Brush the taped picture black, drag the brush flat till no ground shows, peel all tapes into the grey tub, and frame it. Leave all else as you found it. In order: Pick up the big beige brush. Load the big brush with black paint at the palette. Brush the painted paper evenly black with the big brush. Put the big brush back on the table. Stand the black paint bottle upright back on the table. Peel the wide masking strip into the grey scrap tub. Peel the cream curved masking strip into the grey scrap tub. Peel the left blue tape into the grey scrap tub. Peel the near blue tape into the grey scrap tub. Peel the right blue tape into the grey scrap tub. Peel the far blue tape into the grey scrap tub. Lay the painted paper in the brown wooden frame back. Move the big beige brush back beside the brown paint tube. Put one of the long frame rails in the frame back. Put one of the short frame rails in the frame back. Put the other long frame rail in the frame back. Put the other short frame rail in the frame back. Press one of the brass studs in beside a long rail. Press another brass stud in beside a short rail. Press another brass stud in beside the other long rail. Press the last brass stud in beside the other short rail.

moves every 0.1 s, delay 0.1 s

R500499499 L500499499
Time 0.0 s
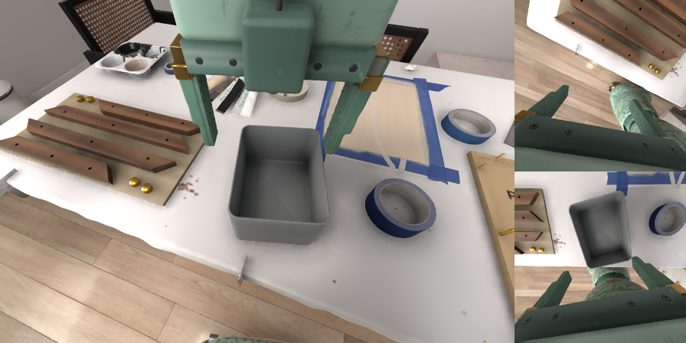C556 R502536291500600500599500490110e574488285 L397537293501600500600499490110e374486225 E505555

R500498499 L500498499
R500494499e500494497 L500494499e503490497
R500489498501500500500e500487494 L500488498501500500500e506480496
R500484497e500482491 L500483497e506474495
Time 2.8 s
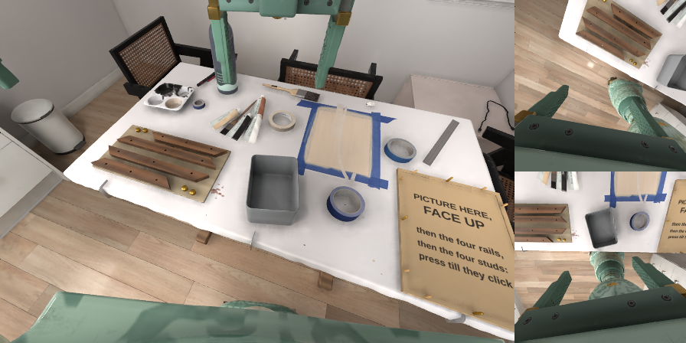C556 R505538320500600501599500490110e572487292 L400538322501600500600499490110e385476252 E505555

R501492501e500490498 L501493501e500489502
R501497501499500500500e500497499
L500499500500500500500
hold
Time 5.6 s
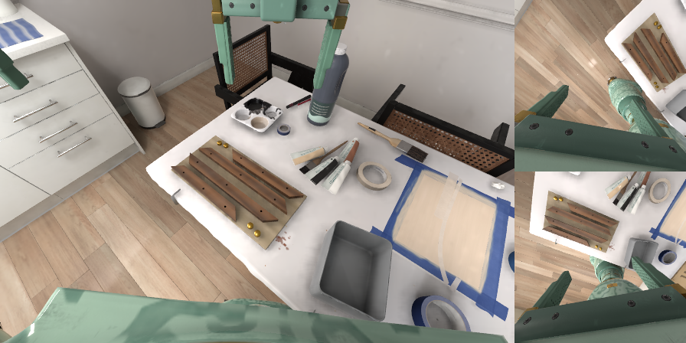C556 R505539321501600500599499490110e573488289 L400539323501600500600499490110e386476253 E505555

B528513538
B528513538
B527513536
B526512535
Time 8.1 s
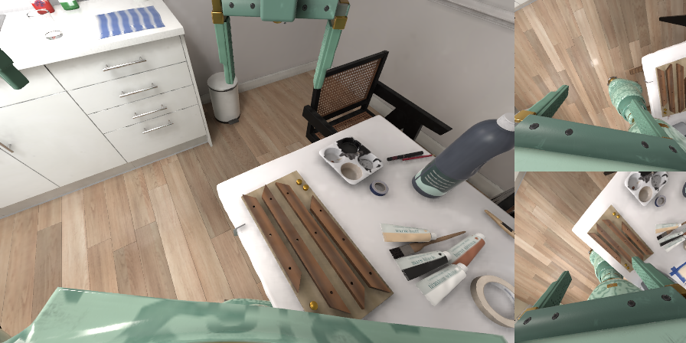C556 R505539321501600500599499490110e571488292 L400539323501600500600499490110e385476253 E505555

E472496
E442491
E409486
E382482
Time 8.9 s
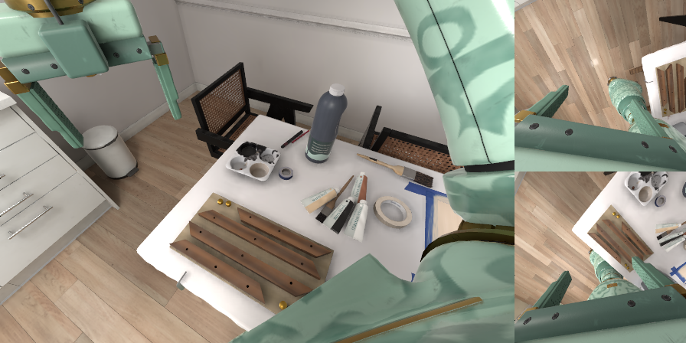C550 R451540305500600500585499553110e521489323 L367541242501600501585499553110e398478178 E467550

E404486
E439491
hold
hold
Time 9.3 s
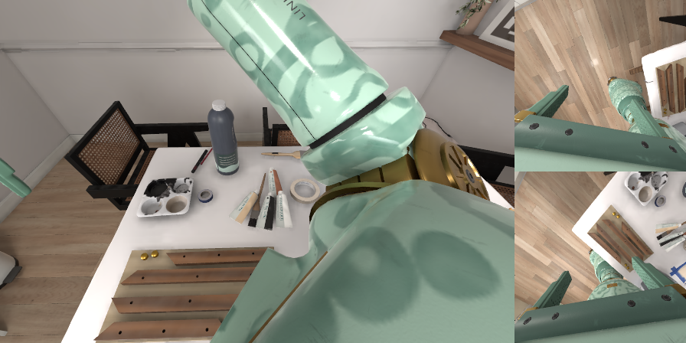C546 R424542275500600501552499585110e479490322 L377542181500600501552499586110e434479137 E441546

hold
hold
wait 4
R502501499499501499500
R503502498497501498500
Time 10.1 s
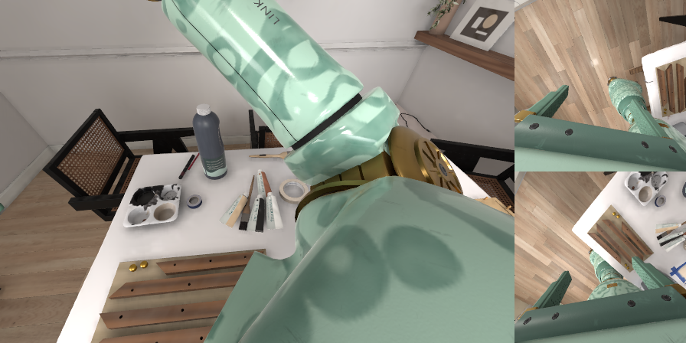C545 R423542272500600501548499587110e475491321 L379542176500600501548499588110e438479134 E438545

R505503497495502496500
R507504497493503495500
R508505496491504493500
R509506494489505492500
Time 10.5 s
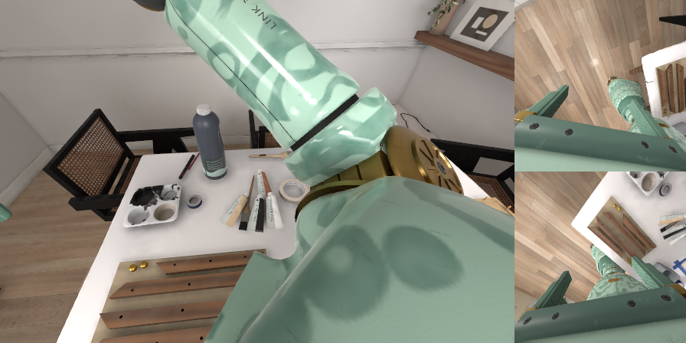C545 R425543270506599492552504585110e474495325 L379542176500600501548499588110e438479134 E438545

R511505493487506490500
R513505493486506488500
R513504494485507487500
R514502494483508485500
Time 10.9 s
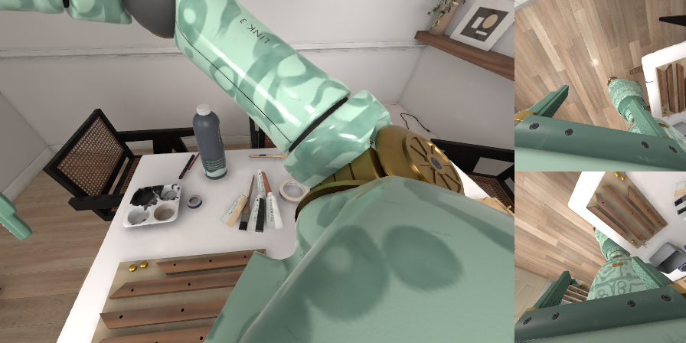C545 R429546268519595474560510580110e473501329 L379542176500600501548499588110e438479134 E438545

R514500494481509483500
R514497496480510482500e505528519
R513494498480510480500e506531518
R512492501479510478500e506535517
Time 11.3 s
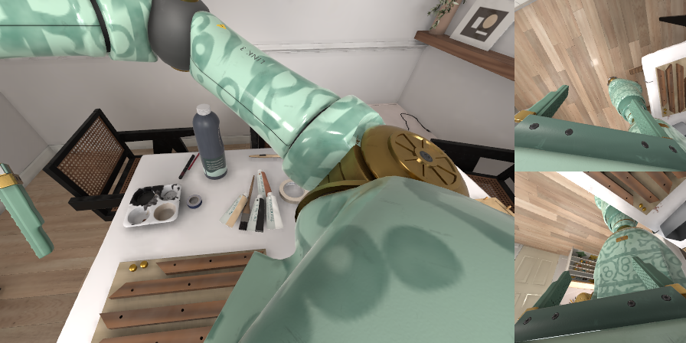C545 R435546265534577445573515566110e475514337 L379542176500600501548499588110e438479134 E438545

R510490504477510476500
R508488509476511475500
R506486515476511473500
R504485522475511472500
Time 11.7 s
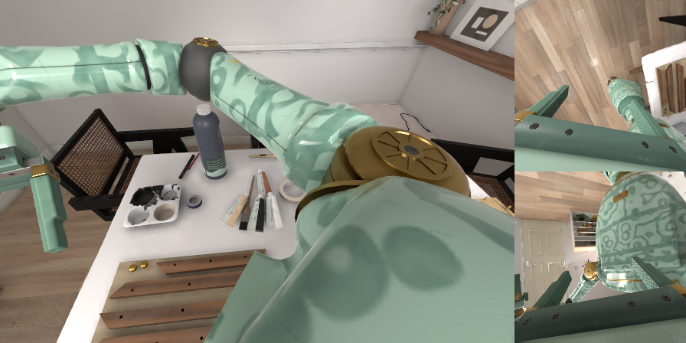C545 R440542267544538419587506549110e479530345 L379542176500600501548499588110e438479134 E438545

R501486529474510471500e525544514
R498488536473510470500e529545512
R496492544472510469500e534542510
R495496552471509468500e538538508
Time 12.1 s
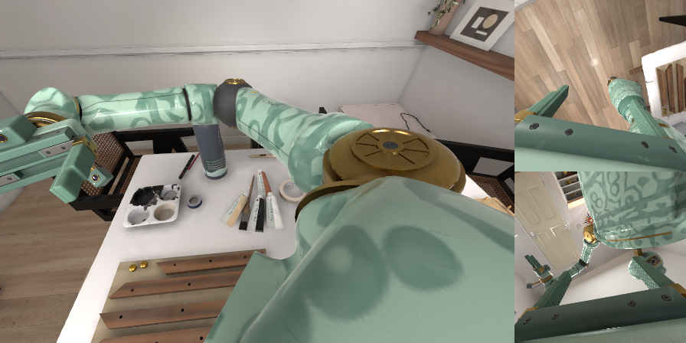C545 R440536279534485407592482536110e490548352 L379542176500600501548499588110e438479134 E438545

R496501560471508469500e541535506
R497508567470508469500e545531505
R499515572469508470500e548526503
R504521577468508471500e550521501
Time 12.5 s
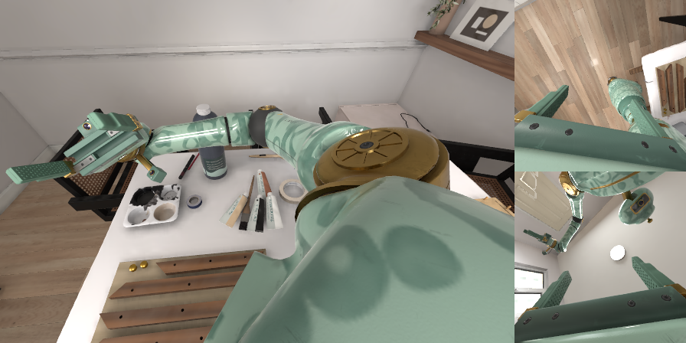C546 R438538309496433426579453539110e514566355 L379542176500600501548499588110e438479134 E438545

R510527581467509473500e552515499
R516533583467509474500e552508498
R523538583467509476500e550501497
R531541582468510478500e549494497
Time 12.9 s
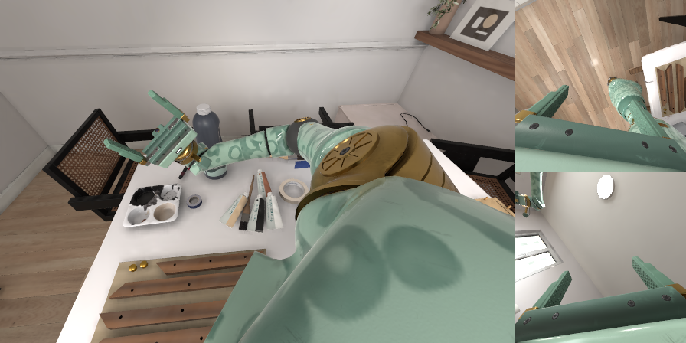C546 R442548340461416462565446553110e531570355 L379542176500600501548499588110e438479134 E438545

R538541580468510480500e546488497
R544540578468511482500e542482497
R547540577468513483500e536476498
R542539575467513484500e528474499
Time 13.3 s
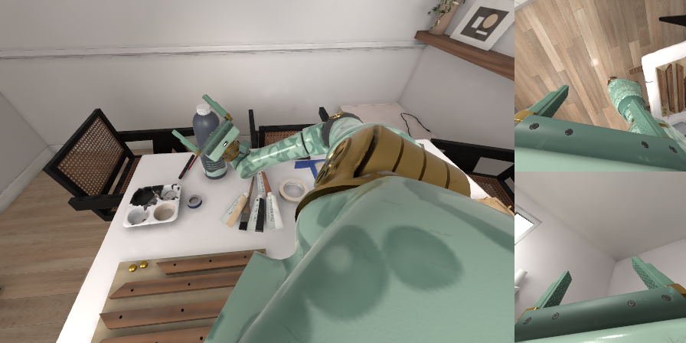C546 R458567376432427510559455568110e552564353 L379542176500600501548499588110e438479134 E438545

R529537569465511485500e517477501
R511536560464508486500e508484502
R497535547465505489500e501493502
R490534535465502492500e498497502
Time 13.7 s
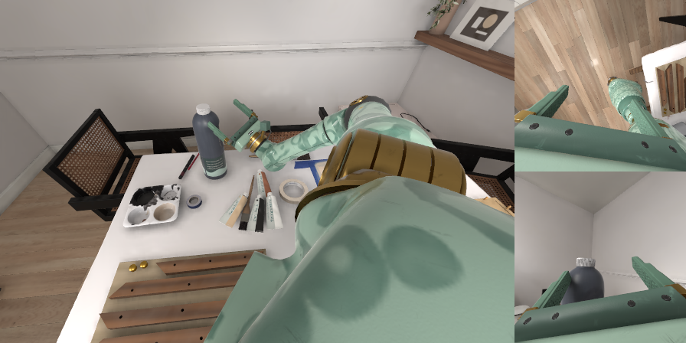C545 R471583406424461551562478576110e560555354 L379542176500600501548499588110e438479134 E438545

R486533525464501494500e498500501
R485532516464500497500
R484530508463498499500
R483528501462497500500
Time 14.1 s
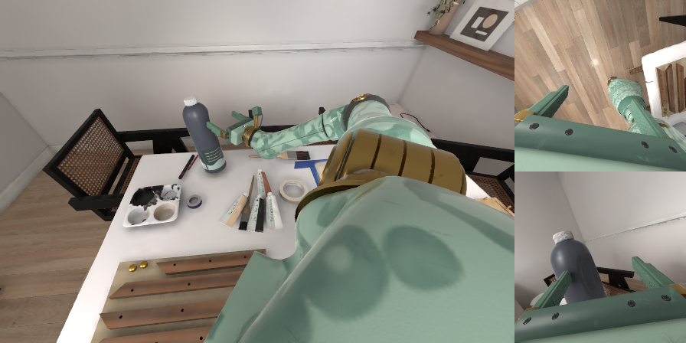C545 R466598418423499564563515576110e559555354 L379542176500600501548499588110e438479134 E438545

R483524493463497500500
R483519487464496501500
R483512482467494501500
R483504480473491500500
